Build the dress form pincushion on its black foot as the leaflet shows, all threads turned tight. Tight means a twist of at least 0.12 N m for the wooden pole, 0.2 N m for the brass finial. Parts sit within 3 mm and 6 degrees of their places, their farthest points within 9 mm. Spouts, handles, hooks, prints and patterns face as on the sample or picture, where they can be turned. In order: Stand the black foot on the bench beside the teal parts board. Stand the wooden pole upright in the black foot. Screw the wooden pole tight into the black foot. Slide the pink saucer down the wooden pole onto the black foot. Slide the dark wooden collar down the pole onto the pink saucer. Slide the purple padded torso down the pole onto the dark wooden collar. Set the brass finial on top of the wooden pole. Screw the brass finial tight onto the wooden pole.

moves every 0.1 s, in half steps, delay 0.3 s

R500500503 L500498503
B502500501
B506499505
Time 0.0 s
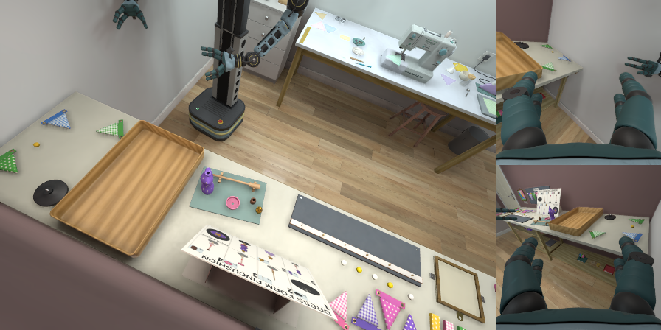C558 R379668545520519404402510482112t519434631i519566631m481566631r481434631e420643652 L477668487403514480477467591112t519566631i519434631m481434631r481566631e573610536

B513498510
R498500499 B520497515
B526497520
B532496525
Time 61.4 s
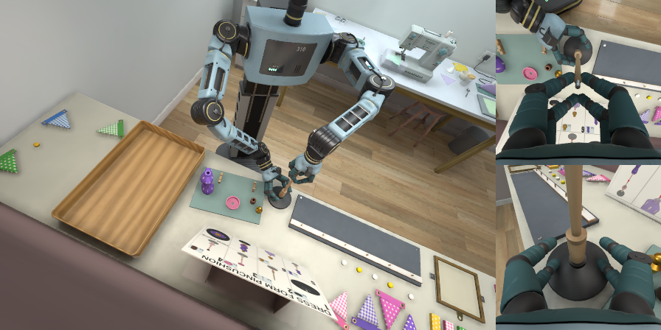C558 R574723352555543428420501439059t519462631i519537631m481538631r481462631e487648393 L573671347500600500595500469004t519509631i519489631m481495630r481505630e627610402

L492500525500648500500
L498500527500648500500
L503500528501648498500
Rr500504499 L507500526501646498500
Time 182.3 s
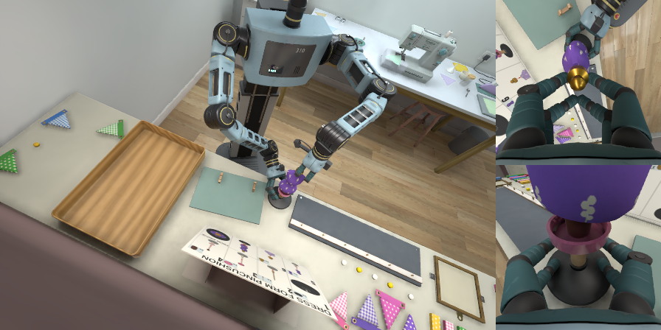C558 R575723351534534412407500464059t519462631i519538631m481538631r481463631e498656395 L579667348501600500563500578021t518518631i519480631m481493627r481505627e632615403

L506500518499370502500t500507500i500493500m500490502r500513502
L503502521499356502500t500507500i500495500m500488503r500515503
Rr500509500 L499502523500352500500t500503500i500499500m500489503r500513503
L494502523500350500500i500501500m500492502r500509502e510494503
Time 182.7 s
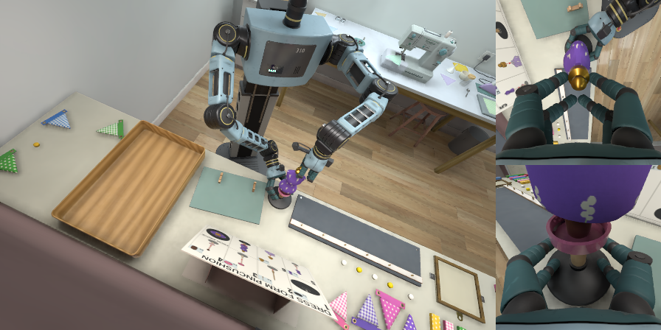C558 R575723351534534412407500464059t519462631i519538631m481538631r481462631e498656395 L580667350501600500533500594028t518522631i519477631m481490627r481508627e633615403

L489500520500350500500t500499500i500501500m500495501e507492504
Re503506505 L486500517500350500500m500496501r500503501e500492500
Rm500490500 L481502513499350502500e497494500
L480502509499350502500r500502500
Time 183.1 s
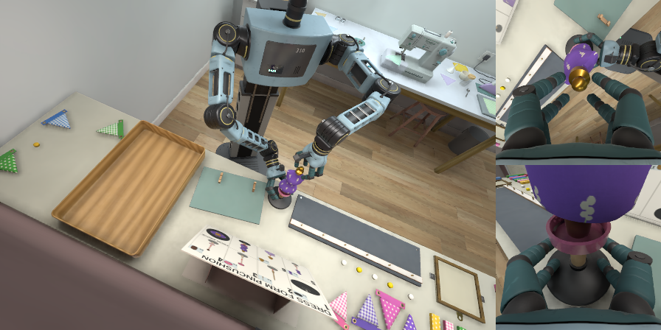C558 R575723351534534412407500464059t519462631i519538631m481538631r481462631e498656395 L579667353501600500454501589036t518527631i519475631m481478630r481523630e636615404

L478500505499350502500r500501500
L477500499502350501500
L477500497502350501500
L478502492500350500500
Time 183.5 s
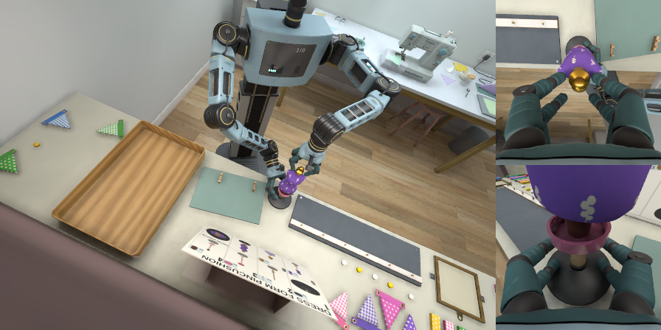C558 R575723351534534412407500464059t519462631i519538631m481538631r481463631e498656395 L576667356501600499404501527035t518526631i519475631m481475631r481525631e636614404

R496516502 L480500486500350500500
L484500482497350500500
Rm500490499 L487500479497350500500
L492500478497350500500
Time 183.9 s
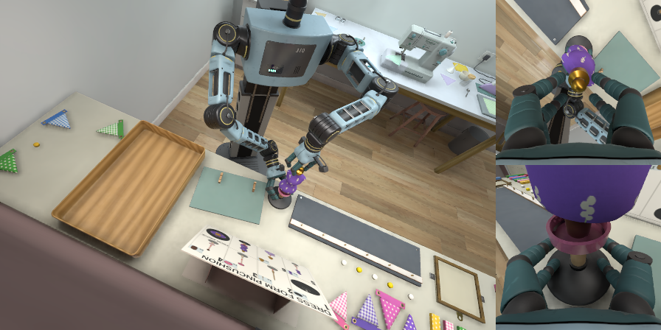C558 R575723351534534412407500464059t519462631i519538631m481538631r481462631e498656395 L573667355501600500415501447035t518526631i519475631m481475631r481525631e632613403

L496500476499350502500
L502500476499350502500
L506502477500350500500
L511502478500350500500
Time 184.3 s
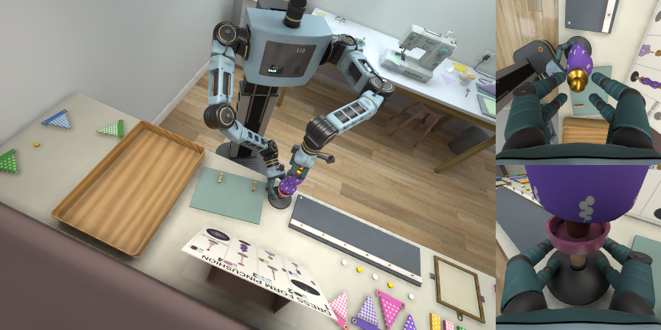C558 R575723351534534412407500464059t519462631i519538631m481537631r481462631e498656395 L571667352501600500482500402035t518526631i519475631m481475631r481525631e628613402

L515502481500350500500
Rm500491499 L517500486499358502500
L513500490499396502500
hold
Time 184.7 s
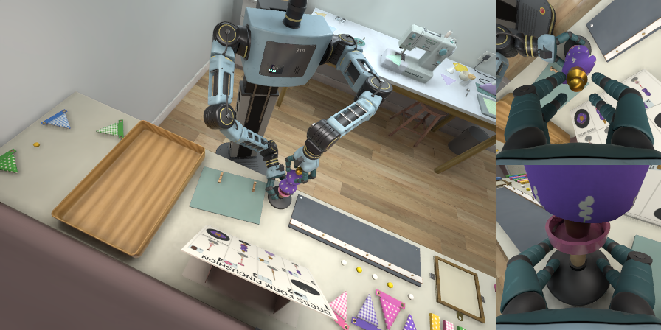C558 R575723351534534412407500464059t519462631i519538631m481537631r481462631e498656395 L572667348501600500560500420035t518526631i519475631m481475631r481525631e626613402

hold
Rr500510499
hold
hold
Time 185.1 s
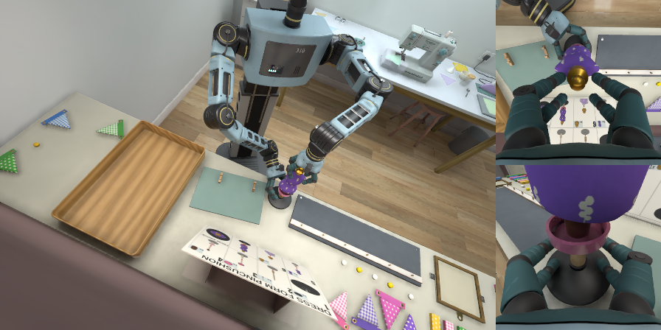C558 R575723351534534412407500464059t519462631i519538631m481537631r481462631e498656395 L573667347500600500593500463035t518526631i519475631m481475631r481525631e626613402

Rm500492499 L502500501500502500500t500495500i500504500m500505500r500495500
L500500500500504500500
L500500500500510500500t500495500i500504500m500505500r500495500
L498502499500516500500t500495500i500504500m500505500r500495500
L497502500501528498500t500495500i500499500m500505500r500495500
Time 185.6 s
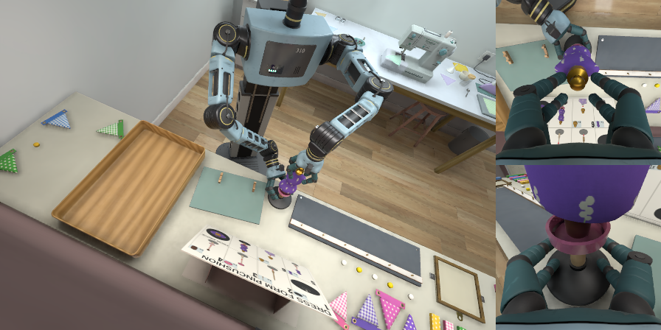C558 R575723351534534412407500464059t519462631i519538631m481537631r481462631e498656395 L573667347500600500593500464031t518523631i519476631m481477631r481523631e626613402

L495502503501544498500t500497499i500505499m500505499r500496499
R497518503m500492500 L491502508501580498500t500494497i500513496m500510496r500490496
L487500513500614500500t500491496i500520493m500516493r500485493
L486500517500640500500t500490496i500519493
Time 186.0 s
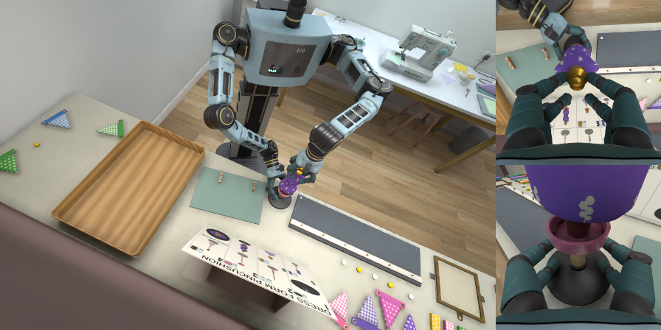C558 R575723351534534412407500464059t519462631i519538631m481537631r481462631e498656395 L573667347500600500589500455025t518518631i519477631m481483631r481517631e626613402

L491500521500652500500t500488496i500520493m500510496r500490496
Rr500510500 L495500522501656498500
L499500523501650498500
L503500515501610498500
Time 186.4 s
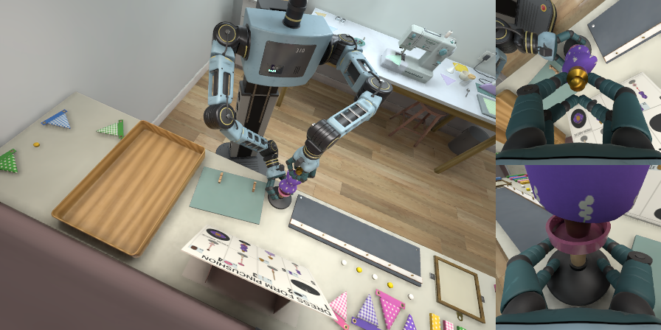C558 R575723351534534412407500464059t519462631i519538631m481538631r481462631e498656395 L571667349500600500547499412021t518517630i519480631m481494627r481507626e626613402

hold
hold
Rr500510499 L503500500
L503500500500502500500
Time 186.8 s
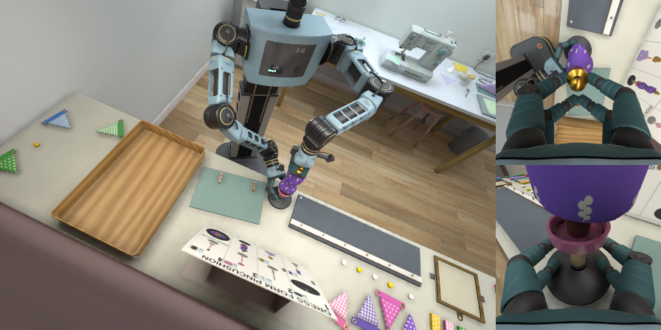C558 R575723351534534412407500464059t519462631i519538631m481538631r481462631e498656395 L570667352501600500474500403021t518517630i519480631m481494627r481506627e628613402

hold
hold
hold
Lt500494498i500510497m500503499r500497499
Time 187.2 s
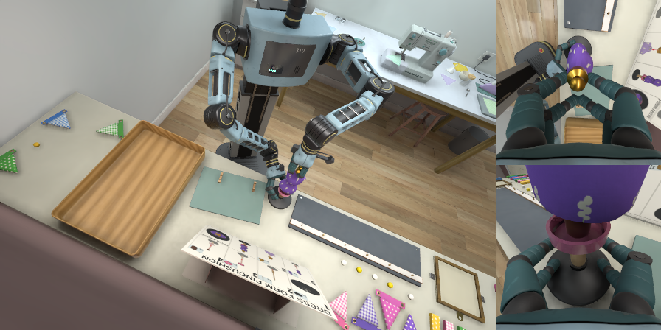C558 R575723351534534412407500464059t519462631i519538631m481538631r481462631e498656395 L570667353501600500469500405021t518517630i519480631m481494627r481506627e628613402

Lt500499500i500499500m500499500r500499500
L504500498500498500500t500502500i500498500m500498500r500502500
L503500497500496500500t500504500i500496500m500496500r500504500
L503500497502494501500t500507500i500494500m500489502r500512502
L500500497502492501500t500507500i500495500m500486503r500514503
Rm500491500 Lt500503500i500499500m500487503r500512503
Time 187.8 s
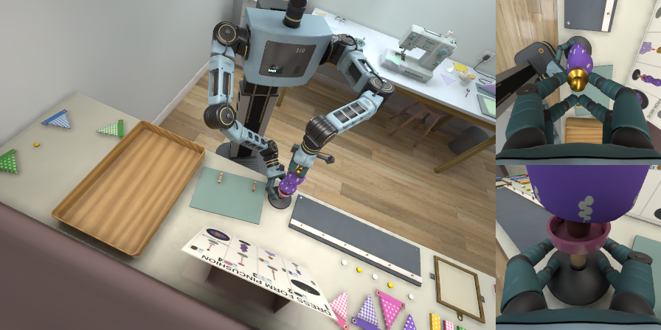C558 R575723351534534412407500464059t519462631i519538631m481538631r481463631e498656395 L571667353501600500468500405025t518520631i519478631m481492627r481507627e629613402

L498500499500496500500r500509502
Li500501500m500495501
hold
hold
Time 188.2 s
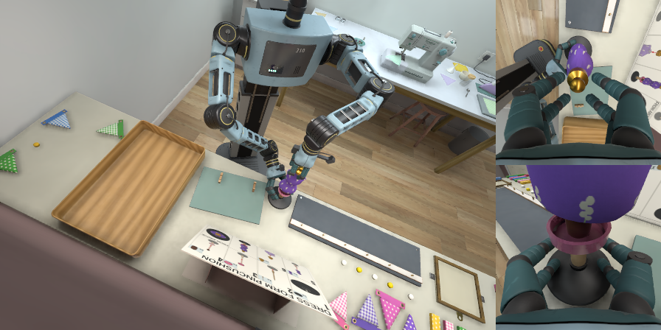C558 R575723351534534412407500464059t519462631i519538631m481538631r481463631e498656395 L571667353500600500472500404036t518526631i519474631m481479630r481521630e628613402

L501502498t500489500i500511500m500504500r500491500
L501502498500502500500
L501502498500504500500t500496500i500505500m500504500r500496500
Lt500501500i500500499m500504500r500496500
Rr500509499 L501502498500504500500i500500499m500504500
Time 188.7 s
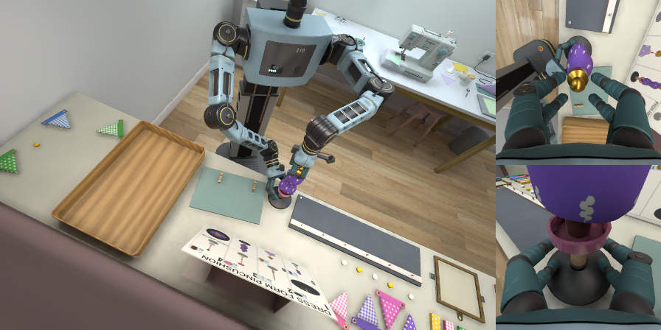C558 R575723351534534412407500464059t519462631i519538631m481538631r481463631e498656395 L571667353500600500472500404030t518523631i519476631m481476631r481523631e628613402

L500502500500504500500m500504500
Lt500495499i500508498m500505499r500495499
Lt500487495i500521492m500516493r500484493
Rm500491499 L501500498t500480491i500531485m500526486r500474485
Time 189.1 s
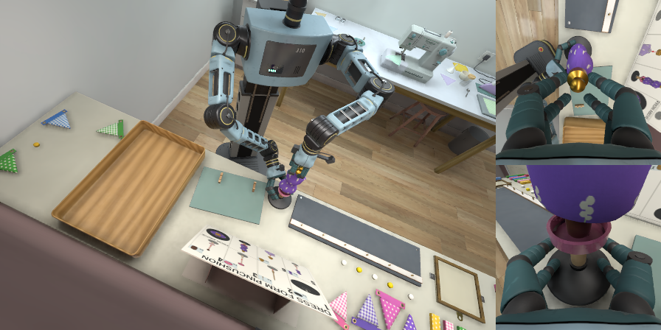C558 R575723352534534412407500464059t519462631i519538631m481538631r481463631e498656395 L571667353500600500471500404025t518520631i519479632m481481631r481517631e628613402

Lt500478490i500533483m500525486r500475485
Rr500509500 Lt500478490i500534482r500481488
hold
hold
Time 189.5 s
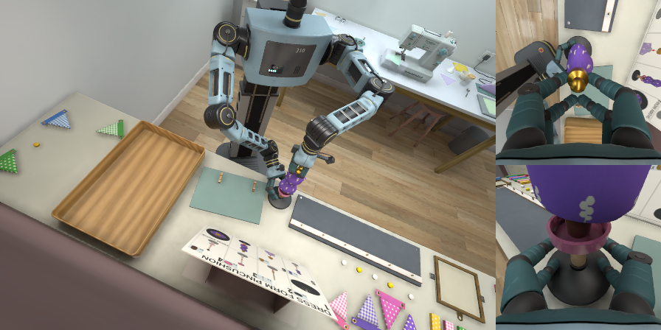C558 R575723351533534412407500464059t519462631i519538631m481538631r481463631e498656395 L571667353501600500469500405021t518518631i519480631m481491628r481506627e628613402

hold
L500498500
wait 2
L501498498500504500500
L502498501500510500500
L502498501500520500500
L502498504500530500500
Rm500491500 L503498505500538500500
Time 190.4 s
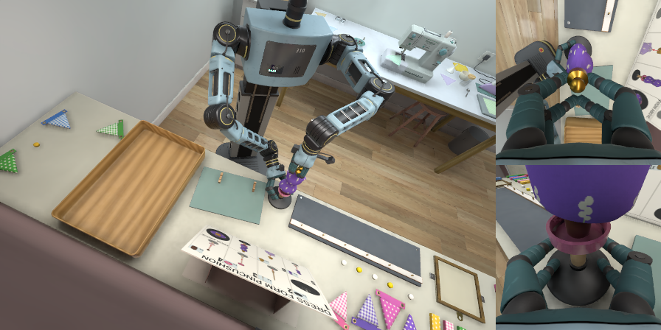C558 R575723351534534412407500464059t519462631i519538631m481538631r481462631e498656395 L571667353500600500468500405020t518517630i519481631m481494626r481504626e629613402

L503498505500542500500
L506498505500544500500
L506498505500546500500
L506498505500546500500
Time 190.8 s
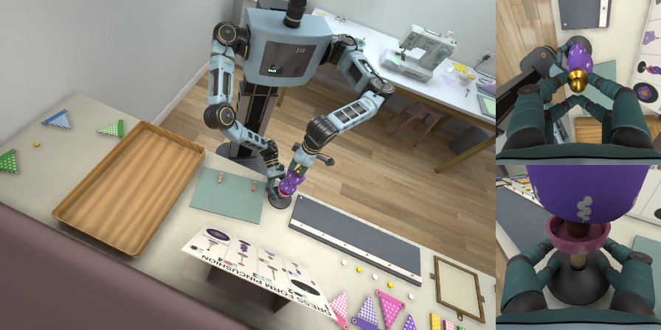C558 R575723351534534412407500464059t519462631i519538631m481537631r481462631e498656395 L571667353500600500454500411020t518517630i519481631m481494626r481504626e629613402

L506498505498544499500
L506498505498544499500
L507498504500544500500
L507498504500544500500
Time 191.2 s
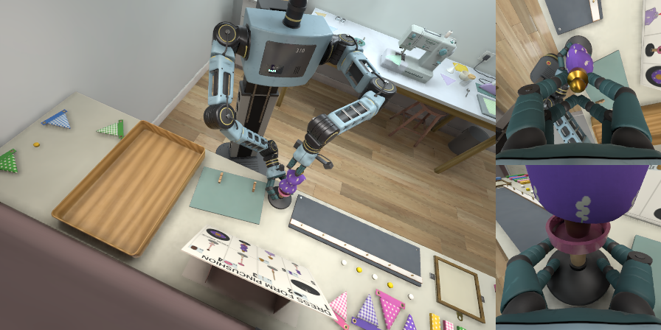C558 R575723351534534412407500464059t519462631i519538631m481537631r481462631e498656395 L572667354500600500433500426020t518517630i519481631m481494626r481504626e631614403

L507498504500544500500
Rr500510499 L507498504500544500500
L509498502500544500500
L509498502500546500500
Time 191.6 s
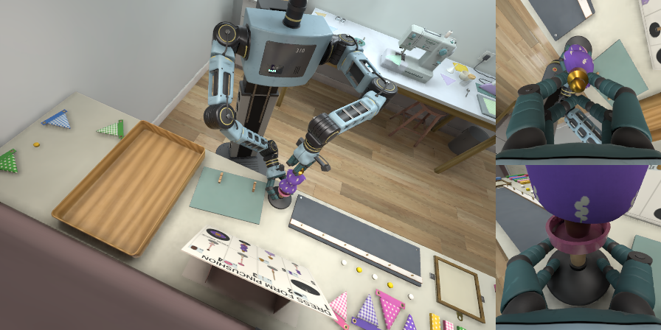C558 R575723351534534412407500464059t519462631i519538631m481537631r481462631e498656395 L573667355500600500417500444020t519517630i519481631m481494626r481504626e632614403

Rm500492499 L501500498500498500500
hold
hold
hold
